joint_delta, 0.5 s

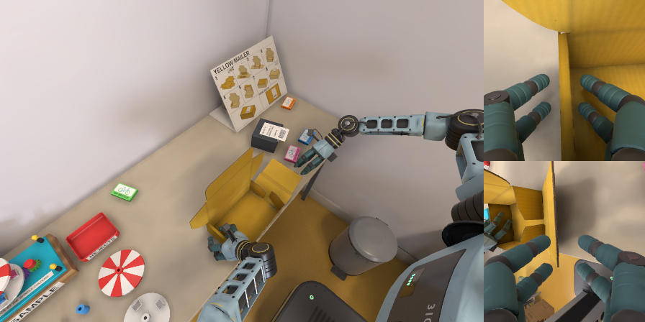R joints 93 78 -118 95 -39 46 -98, 480 -298 870, 26 68 -69, -2 -71 -70, 29, tips 19 -22 131, 19 23 131, -19 23 131, -19 -22 131. L joints 90 25 -127 106 -155 65 20, 539 93 817, 73 2 -68, -3 -100 -7, 32, tips 19 24 131, 19 -24 131, -19 -24 131, -19 25 131. Torso joints 673. Base. Camera 331 249 1595, 38 -46 -80, -75 -66 3

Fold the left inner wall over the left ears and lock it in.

R500496501495503502499499t500500501i500499500m500499500r500500500 L461444470466422592530501t500500500i500500500m500500500r500500500 T499
